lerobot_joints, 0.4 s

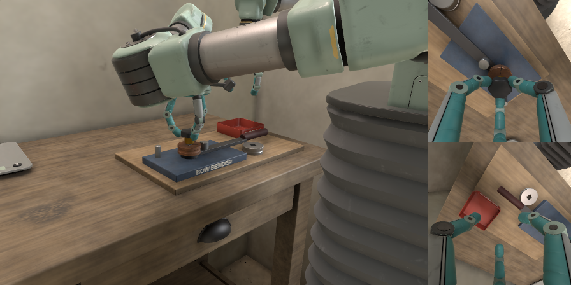R joints 94 32 -88 88 -125 116 107, 550 -174 173, 0 0 -100, 0 100 0, 75, tips 0 -46 147, 40 23 146, -40 23 146. L joints 74 18 -69 87 -156 133 173, 535 73 96, 0 0 -100, -92 38 0, 33, tips 0 25 146, 20 -13 146, -22 -12 146. Torso joints 417. Base. Camera -10 635 331, 61 -73 -32, -76 -65 3
{"right_j1.pos": 94.4, "right_j2.pos": 32.3, "right_j3.pos": -87.8, "right_j4.pos": 88.1, "right_j5.pos": -125.3, "right_j6.pos": 116.1, "right_j7.pos": 107.3, "right_grip.pos": 53, "right_thumb_x.pos": 0.0, "right_thumb_y.pos": -45.7, "right_thumb_z.pos": 146.8, "right_index_x.pos": 39.8, "right_index_y.pos": 22.6, "right_index_z.pos": 146.4, "right_middle_x.pos": -39.8, "right_middle_y.pos": 22.6, "right_middle_z.pos": 146.4, "left_j1.pos": 73.7, "left_j2.pos": 18.2, "left_j3.pos": -68.5, "left_j4.pos": 87.4, "left_j5.pos": -155.8, "left_j6.pos": 132.7, "left_j7.pos": 172.7, "left_grip.pos": 23, "left_thumb_x.pos": 0.0, "left_thumb_y.pos": 24.7, "left_thumb_z.pos": 145.8, "left_index_x.pos": 20.1, "left_index_y.pos": -12.6, "left_index_z.pos": 145.8, "left_middle_x.pos": -22.1, "left_middle_y.pos": -11.9, "left_middle_z.pos": 146.1, "t1.pos": 417.1, "forward.pos": 0.0, "left.pos": 0.0, "turn_left.pos": 0.0}

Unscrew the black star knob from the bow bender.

{"right_j1.pos": 94.4, "right_j2.pos": 32.3, "right_j3.pos": -87.8, "right_j4.pos": 88.1, "right_j5.pos": -125.3, "right_j6.pos": 116.1, "right_j7.pos": 107.3, "right_grip.pos": 53, "right_thumb_x.pos": 0.0, "right_thumb_y.pos": -46.5, "right_thumb_z.pos": 146.9, "right_index_x.pos": 40.1, "right_index_y.pos": 22.7, "right_index_z.pos": 146.5, "right_middle_x.pos": -40.2, "right_middle_y.pos": 22.7, "right_middle_z.pos": 146.5, "left_j1.pos": 75.7, "left_j2.pos": 18.8, "left_j3.pos": -71.7, "left_j4.pos": 87.2, "left_j5.pos": -151.1, "left_j6.pos": 128.8, "left_j7.pos": 158.1, "left_grip.pos": 30, "left_thumb_x.pos": 0.0, "left_thumb_y.pos": 30.9, "left_thumb_z.pos": 146.2, "left_index_x.pos": 25.9, "left_index_y.pos": -15.7, "left_index_z.pos": 146.3, "left_middle_x.pos": -26.7, "left_middle_y.pos": -14.8, "left_middle_z.pos": 146.6, "t1.pos": 417.1, "forward.pos": 0.1, "left.pos": 0.2, "turn_left.pos": 0.0}
